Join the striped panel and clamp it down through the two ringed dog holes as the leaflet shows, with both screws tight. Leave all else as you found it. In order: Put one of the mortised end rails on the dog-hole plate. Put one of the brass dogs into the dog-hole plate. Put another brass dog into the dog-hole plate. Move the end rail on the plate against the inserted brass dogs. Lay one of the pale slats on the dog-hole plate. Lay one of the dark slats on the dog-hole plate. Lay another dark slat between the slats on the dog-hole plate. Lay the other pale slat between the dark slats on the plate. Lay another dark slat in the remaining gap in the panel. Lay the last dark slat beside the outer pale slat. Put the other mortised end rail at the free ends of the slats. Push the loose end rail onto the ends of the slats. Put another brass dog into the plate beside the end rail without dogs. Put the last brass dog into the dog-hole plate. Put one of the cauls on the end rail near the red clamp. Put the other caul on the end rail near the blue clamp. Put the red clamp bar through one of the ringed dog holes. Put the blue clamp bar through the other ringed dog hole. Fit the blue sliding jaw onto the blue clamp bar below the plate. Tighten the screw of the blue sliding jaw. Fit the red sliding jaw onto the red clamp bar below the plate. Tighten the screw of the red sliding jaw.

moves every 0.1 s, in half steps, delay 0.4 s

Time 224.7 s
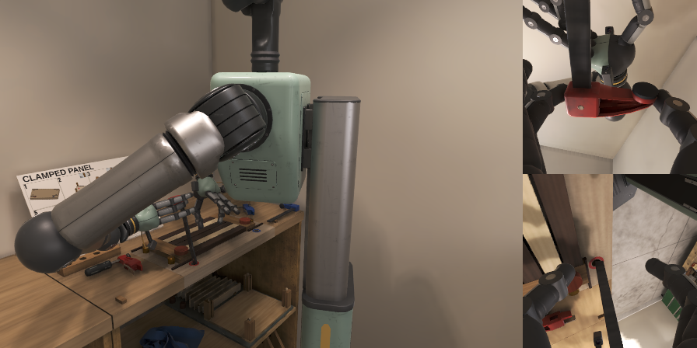C515 R456617535516587454578460451069t500456645i523603629m500543647r477603629e497525613 L431597519558489581423523559079t500551645i523422645m500454647r477417643e413569390

L500494494
L496496498
L496498502
L496498504
L496498502
L498500500
L502500496502500502500
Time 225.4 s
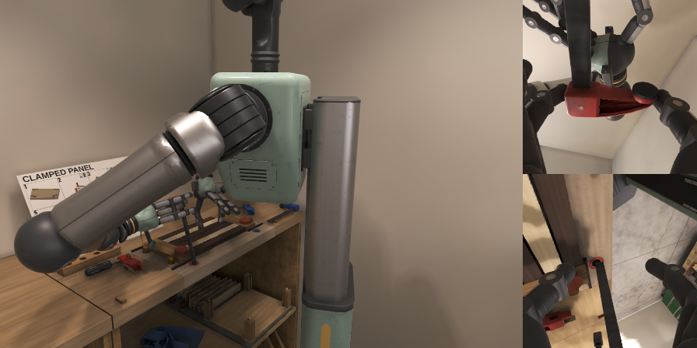C515 R456617535516587454578460451069t500456645i523603629m500543647r477603629e496525613 L430597519558489581423523559079t500551645i523422645m500454647r477417643e413569391

R502498496 L519498485507500509500
L532496476513500517500
L523496482509500513500
L509494493
hold
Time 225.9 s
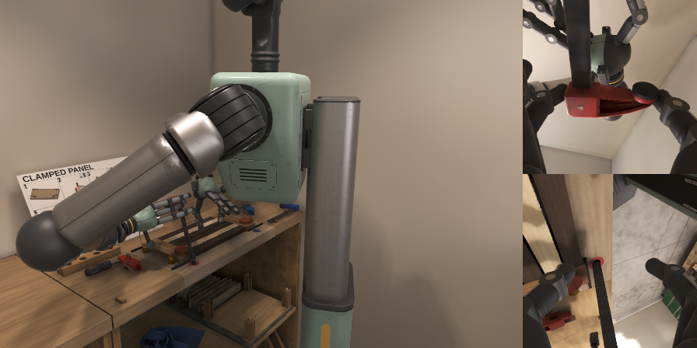C515 R456617535516587454578460451069t500456645i523603629m500543647r477603629e496525613 L430597520559489580423522559079t500551645i523422645m500454647r477417643e413569391

L502498498
hold
hold
hold
L504498496
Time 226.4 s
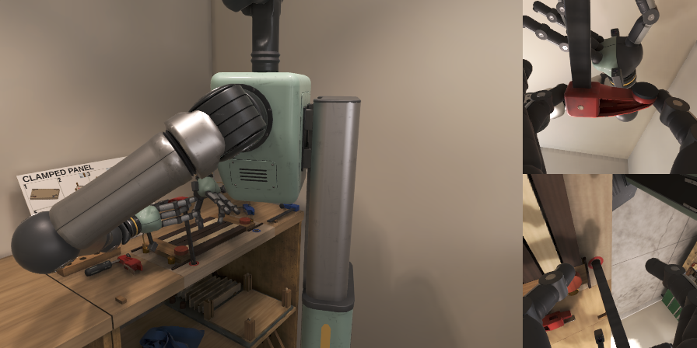C515 R456617535516587454578460451069t500456645i523603629m500543647r477603629e496525613 L434597517559489580421513560079t500551645i523422645m500454647r477417643e413568388

hold
hold
hold
R491488519506502500500 L513506487506500506500
R481478541512504499500 L523516480509500515500
R470468558516506499500 L523534482499502520500
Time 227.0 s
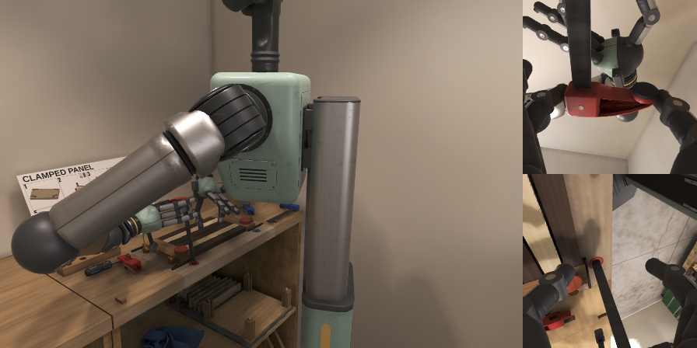C515 R456617535516587454578460451069t500456645i523603629m500543647r477603629e496525613 L434597517559489580421512560079t500551645i523422645m500454647r477417643e413569388

R465464572520508499500 L517548491482502523500
R461462578522508501500 L510550499466502528500
R463462576522506499500 L508548501456502533500
R470468560518504499500 L506548500454502535500
R479478541514504501500 L506550500454502535500
